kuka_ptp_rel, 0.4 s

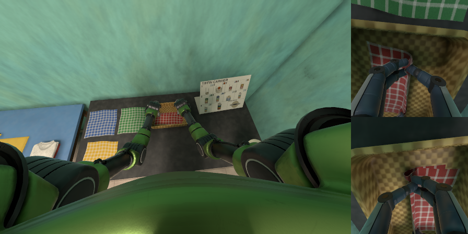R joints -17 14 65 -17 -41 -154, 588 -92 37, 0 0 -100, -100 0 0, 0, tips 0 8 140, 12 12 144, -12 10 144. L joints -16 14 65 -15 -41 -157, 588 97 37, -1 0 -100, 100 0 -1, 0, tips 0 2 143, 12 -11 145, -12 -10 145. Torso joints 778. Base. Camera 96 -7 962, 43 -5 -90, -11 -99 0

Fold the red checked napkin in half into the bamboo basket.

R: PTP_REL {A1 0.48, A2 3.11, A3 -5.73, A4 -0.52, A5 2.66, A6 0.52}
L: PTP_REL {A1 0.47, A2 3.11, A3 -5.77, A4 -0.46, A5 2.70, A6 0.44}
